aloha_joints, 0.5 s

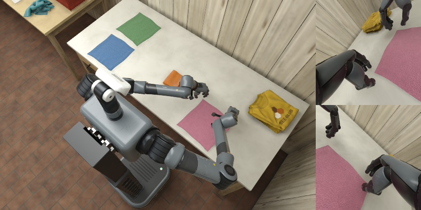R joints 26 69 -58 100 31 -34 53, 579 -313 876, 1 1 -100, 99 13 1, 31, tips 17 23 123, 26 70 125, 6 71 125, -15 72 121. L joints 37 8 -53 74 17 -55 28, 594 -93 872, 0 1 -100, -83 55 1, 33, tips 17 -22 124, 26 -72 125, 6 -71 125, -15 -72 121. Torso joints 763. Base. Camera -95 -410 2230, 30 32 -90, 66 -75 -4
[0.639, 0.140, -0.927, 1.287, 0.301, -0.963, 0.491, 0.35, 0.017, -0.022, 0.124, 0.026, -0.072, 0.125, 0.006, -0.071, 0.125, -0.015, -0.072, 0.121, 0.447, 1.199, -1.014, 1.745, 0.542, -0.592, 0.932, 0.33, 0.017, 0.023, 0.123, 0.026, 0.070, 0.125, 0.006, 0.071, 0.125, -0.015, 0.072, 0.121, 0.763, 0.000, 0.000, 0.000]

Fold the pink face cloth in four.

[0.664, -0.008, -0.995, 1.084, 0.055, -0.990, 0.912, 0.33, 0.017, -0.022, 0.124, 0.026, -0.071, 0.125, 0.006, -0.071, 0.125, -0.015, -0.071, 0.121, 0.407, 1.161, -1.002, 1.676, 0.492, -0.566, 0.968, 0.30, 0.017, 0.024, 0.123, 0.026, 0.070, 0.124, 0.006, 0.071, 0.125, -0.015, 0.071, 0.121, 0.762, 0.000, 0.000, 0.000]
